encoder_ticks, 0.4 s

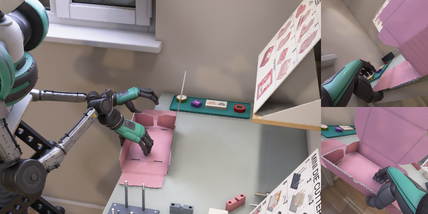R joints 23 14 -55 108 -2 -77 63, 421 60 821, 1 22 -97, 100 0 1, 56, tips 17 13 125, 21 84 126, 5 84 126, -10 83 121, -28 87 110. L joints -22 8 11 108 23 4 -11, 462 333 822, 76 11 -64, -64 -10 -77, 60, tips 15 -9 125, 21 -84 126, 4 -84 126, -12 -85 122, -27 -87 109. Torso joints 288. Base. Camera 504 -1256 1704, 0 88 -48, 100 1 2
2314,2210,1426,3276,2025,1172,2766,56,17,13,125,21,84,126,5,84,126,-10,83,121,-28,87,110,1795,2137,2170,3276,2314,2098,1919,60,15,-9,125,21,-84,126,4,-84,126,-12,-85,122,-27,-87,109,288,0,0,2048

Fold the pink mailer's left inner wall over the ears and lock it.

2313,2208,1426,3267,2036,1174,2764,52,17,15,124,21,84,126,4,81,127,-10,83,121,-28,86,110,1791,2217,2220,3412,2443,1853,2046,60,15,-9,125,21,-84,126,4,-85,126,-13,-85,122,-27,-87,109,288,0,0,2048
